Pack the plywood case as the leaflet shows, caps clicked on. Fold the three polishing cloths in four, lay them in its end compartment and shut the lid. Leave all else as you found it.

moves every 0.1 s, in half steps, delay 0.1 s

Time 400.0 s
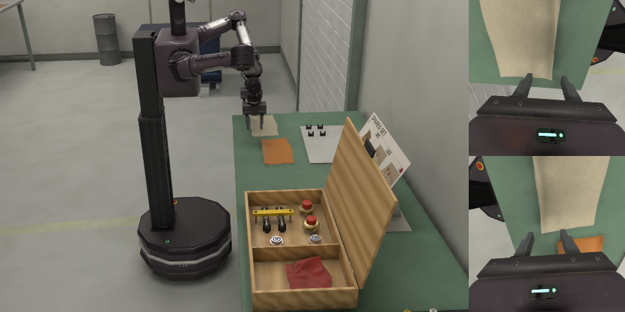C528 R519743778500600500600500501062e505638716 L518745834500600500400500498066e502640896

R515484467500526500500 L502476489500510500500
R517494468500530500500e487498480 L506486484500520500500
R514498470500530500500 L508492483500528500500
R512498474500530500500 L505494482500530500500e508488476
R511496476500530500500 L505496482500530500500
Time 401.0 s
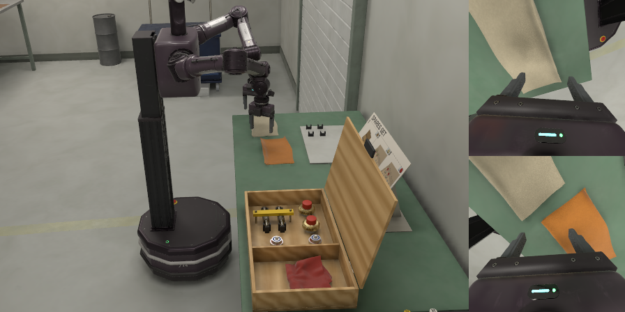C528 R527740763499600500586501449089e497638704 L522740826500600500410500543087e504634889

R507496481499526498500 L504496488500530500500
R508496483500526500500 L503496486500530500500
R508498483500526500500 L504498488500530500500e503490479
R507498481500526500500e494500494 L504498488500530500500e503488479
R507498481500526500500e495496496 L504496488500530500500
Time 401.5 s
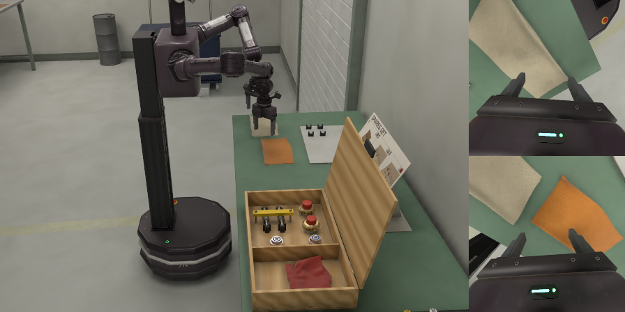C528 R530739758500600500570500429089e495639700 L524739822500600500426500568087e505632884

R508496483500526500500e496502493 L506496487500530500500
R508496483500524500500e496506493 L506498487500530500500
R509498480500526500500 L503498486499530498500
R509496480500526500500 L503496486499530498500
R509496480500526500500 L506496487500530500500
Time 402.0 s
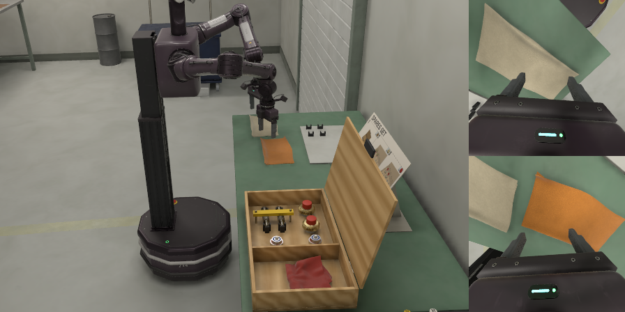C528 R533739752500600501550501413089e493640698 L525739818500600500449500586087e506630879

R509496477499526498500 L508498486500530500500
R511496476499526498500 L506498484500530500500
R512498474500526500500 L505498482498530501500
R514500470500528500500 L508502479498530501500
R517504468500528500500 L510508479500526500500
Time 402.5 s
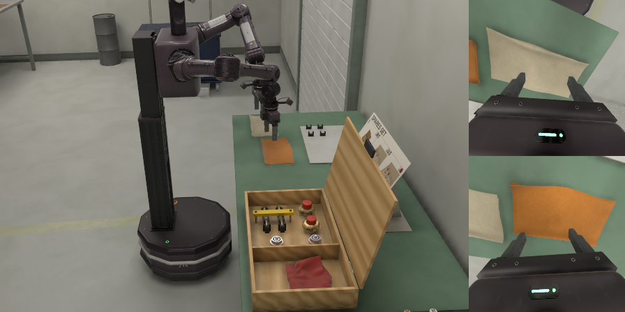C528 R537738745500600501527500404089e490641695 L528739813500600500477500597087e506629873

R517510468500526500500 L509512480500522500500
R513512475498522501500e504502502 L505512485499518498500
R511512484498518501500 L504510491499514498500
R508510490499512498500 L503510493500512500500
R504510491499508498500 L502508496500508500500
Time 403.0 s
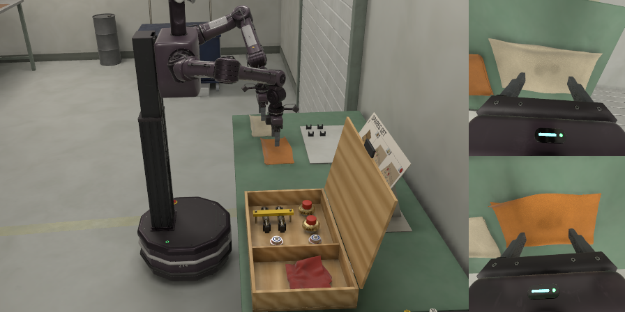C528 R541742738499600500505500400089e489643694 L530742808500600500495500600087e508630867

L501504497
R500500500500502500500
hold
R497498502
hold
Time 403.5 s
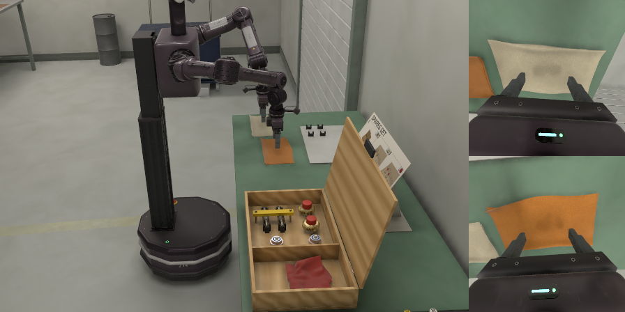C528 R542743736500600500502500400089e489644693 L531743807500600500498500600087e508631866

hold
R498498504
hold
hold
hold
R497502502 L497502502
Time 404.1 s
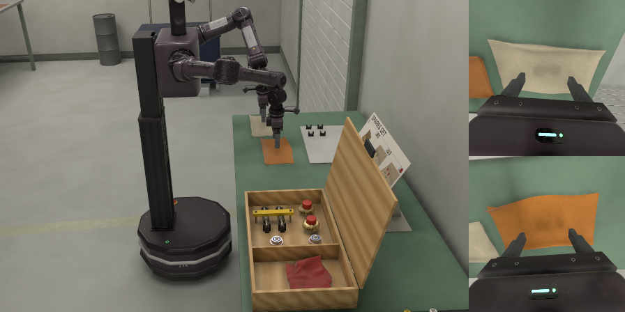C528 R542743737500600500502500400089e489644693 L531743807500600500498500600087e508631866

R498508504 L497508502
R499514503 L499514503e504506491
R499516503 L502518503
R499520503 L499522503
R499524503 L498524504
